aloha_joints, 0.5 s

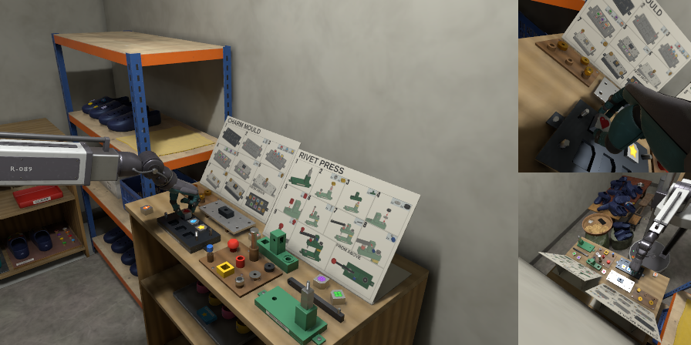R joints 0 76 53 6 -39 -9, 678 31 52, 1 0 -100, 99 11 1, 27, tips 14 27 122, 24 69 123, 6 69 123, -8 28 64, -17 31 56. Torso joints 696. Base. Camera 249 -1068 704, 50 76 -40, 84 -55 1
[-0.007, 1.335, 0.053, 0.098, -0.687, -0.160, 0.29, 0.014, 0.027, 0.122, 0.024, 0.069, 0.123, 0.006, 0.069, 0.123, -0.008, 0.028, 0.064, -0.017, 0.031, 0.056, 0.696, 0.000, 0.000, 0.000]

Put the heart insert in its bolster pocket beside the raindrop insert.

[-0.007, 1.309, 0.055, 0.101, -0.657, -0.161, 0.13, 0.015, 0.042, 0.118, 0.023, 0.062, 0.122, 0.006, 0.062, 0.121, -0.008, 0.028, 0.063, -0.017, 0.031, 0.057, 0.696, 0.000, 0.000, 0.000]
